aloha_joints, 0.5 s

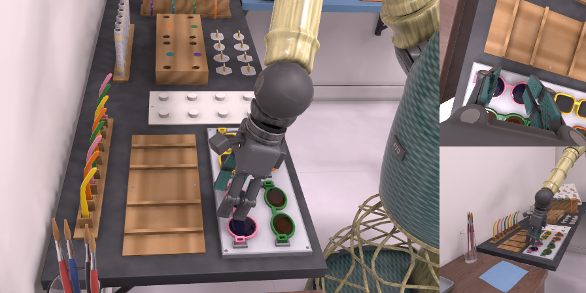R joints 144 2 53 115 -59 -48 88, 583 156 52, 27 -1 -96, -1 -100 0, 55. Torso joints 421. Camera 694 738 640, -11 -77 -63, -99 9 6
[2.521, 0.034, 0.931, 1.999, -1.029, -0.846, 1.528, 0.49, 0.421]

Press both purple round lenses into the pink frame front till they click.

[2.507, 0.011, 0.905, 2.002, -1.049, -0.808, 1.546, 0.49, 0.421]
